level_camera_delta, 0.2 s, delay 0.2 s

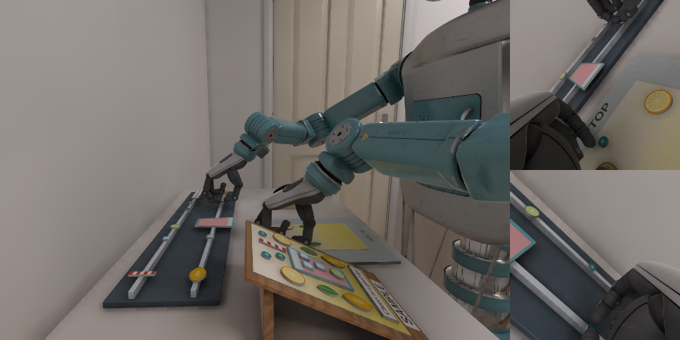R -88 211 691, 0 100 0, -100 0 -1, 1, tips 18 34 106, 19 56 107, 6 44 70. L 51 228 481, -6 100 1, 96 6 -27, 15, tips 17 -26 106, 17 -68 108, 6 -44 73. Base. Camera 234, 0 17 99, 100 1 0

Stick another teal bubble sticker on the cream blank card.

R541485485500509500499t500506497i501494497m500500496 L494485495498498493507t499506500i499494499m500500501 B500500500
